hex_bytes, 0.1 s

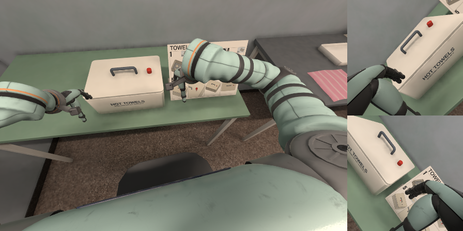R 29 359 307, 3 100 -7, -28 7 96, 81, tips 13 -10 103, 18 89 104, 3 89 105. L -322 394 246, 0 100 1, 14 1 -99, 81, tips 13 10 103, 18 -89 104, 3 -89 105. Base. Camera 1406, 1 88 48, 100 -1 0

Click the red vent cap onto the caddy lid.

7FC83F8118108018000008008008008008008008008008007FB7C58177F180180000080080080080080080080080080080A800800
